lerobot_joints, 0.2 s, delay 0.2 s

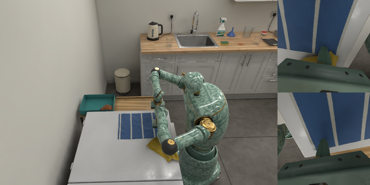R joints 116 32 -93 127 -115 105 -28, 403 -92 86, 0 0 -100, 100 0 0, 0. L joints 115 36 -92 129 -116 107 -33, 405 114 86, 0 0 -100, -100 2 0, 0. Torso joints 182. Base. Camera 560 1096 1238, 0 -79 -61, -100 1 -1
{"right_j1.pos": 116.4, "right_j2.pos": 31.6, "right_j3.pos": -93.1, "right_j4.pos": 126.5, "right_j5.pos": -114.6, "right_j6.pos": 105.1, "right_j7.pos": -28.4, "right_grip.pos": 0, "left_j1.pos": 115.1, "left_j2.pos": 36.5, "left_j3.pos": -91.7, "left_j4.pos": 128.9, "left_j5.pos": -116.4, "left_j6.pos": 106.8, "left_j7.pos": -33.0, "left_grip.pos": 0, "t1.pos": 182.3, "forward.pos": 0.0, "left.pos": 0.0, "turn_left.pos": 0.0}

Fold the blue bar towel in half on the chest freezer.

{"right_j1.pos": 120.4, "right_j2.pos": 31.0, "right_j3.pos": -94.4, "right_j4.pos": 113.1, "right_j5.pos": -111.0, "right_j6.pos": 107.2, "right_j7.pos": -42.7, "right_grip.pos": 13, "left_j1.pos": 119.0, "left_j2.pos": 34.4, "left_j3.pos": -92.6, "left_j4.pos": 115.3, "left_j5.pos": -113.2, "left_j6.pos": 108.7, "left_j7.pos": -45.2, "left_grip.pos": 12, "t1.pos": 182.6, "forward.pos": 0.0, "left.pos": -0.2, "turn_left.pos": 0.0}
